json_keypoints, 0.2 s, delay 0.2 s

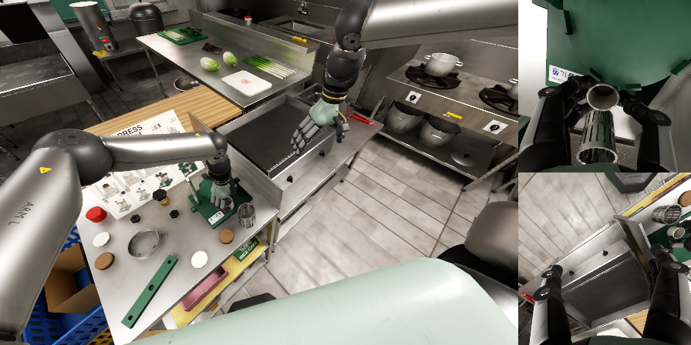R 514 -302 332, 0 0 -100, 0 100 0, 126, tips 0 -75 145, 23 74 147, 0 74 147, -23 74 147. L 542 14 53, -1 1 -100, 69 -73 -1, 42, tips 0 28 144, 23 -22 146, 0 -31 147, -23 -22 145. Base. Camera 130 -20 726, 61 -15 -78, -24 -97 0
{"right": {"points": [514.2, -302.6, 451.9, 513.9, -375.5, 331.8, 514.0, -229.4, 332.0], "thumb": [0.0, -75.3, 145.1], "index": [23.0, 73.6, 146.7], "middle": [0.0, 73.6, 146.7], "ring": [-23.0, 73.6, 146.7]}, "left": {"points": [543.0, 12.9, 173.4, 563.4, -8.7, 53.1, 521.1, 36.1, 53.7], "thumb": [0.0, 28.1, 144.4], "index": [23.0, -22.1, 145.6], "middle": [0.0, -31.2, 146.9], "ring": [-23.0, -21.7, 145.4]}, "base": [0.0, 0.0, 0.000]}

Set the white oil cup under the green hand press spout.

{"right": {"points": [514.1, -302.3, 452.0, 513.9, -375.2, 332.0, 514.0, -229.1, 332.1]}, "left": {"points": [542.8, 12.9, 170.6, 558.5, -3.3, 50.4, 526.3, 30.6, 50.7], "thumb": [0.0, 18.1, 141.4], "index": [23.0, -19.0, 144.6], "middle": [0.0, -18.1, 143.8], "ring": [-23.0, -19.6, 144.7]}, "base": [-0.1, -0.1, 0.000]}
